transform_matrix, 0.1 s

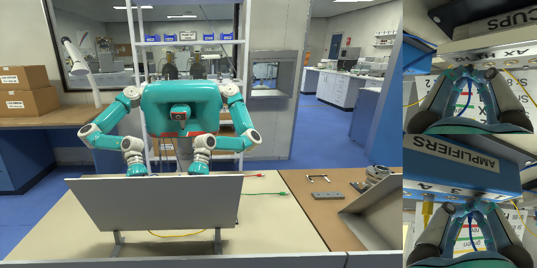R 594 -134 79, 66 23 -71, 23 84 48, 3, tips 0 -2 120, 6 0 122, 0 14 121, -14 0 121. L 597 58 80, 63 -25 -74, -24 84 -49, 3, tips 0 3 120, 5 0 123, 0 -14 121, -14 0 121. Base. Camera 1263 80 582, -93 2 -36, 3 100 -2
right matrix: -0.711 0.231 0.664 0.594 0.486 0.844 0.227 -0.134 -0.508 0.484 -0.713 0.079; gripper: 0.003; thumb: 0.000 -0.002 0.120; index: 0.006 0.000 0.122; middle: 0.000 0.014 0.121; ring: -0.014 0.000 0.121
left matrix: -0.740 -0.241 0.628 0.597 -0.484 0.840 -0.247 0.058 -0.468 -0.487 -0.738 0.080; gripper: 0.003; thumb: 0.000 0.003 0.120; index: 0.005 0.000 0.123; middle: 0.000 -0.014 0.121; ring: -0.014 0.000 0.121
base: 0.000 0.000 0.000

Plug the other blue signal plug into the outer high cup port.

right matrix: -0.710 0.229 0.666 0.595 0.486 0.844 0.228 -0.134 -0.510 0.486 -0.710 0.080; gripper: 0.000; thumb: 0.000 -0.006 0.118; index: 0.000 0.000 0.113; middle: 0.000 0.005 0.114; ring: -0.005 0.000 0.114
left matrix: -0.738 -0.240 0.631 0.597 -0.484 0.839 -0.248 0.059 -0.470 -0.488 -0.735 0.079; gripper: 0.000; thumb: 0.000 0.007 0.118; index: 0.001 0.000 0.114; middle: 0.000 -0.007 0.115; ring: -0.007 0.000 0.115
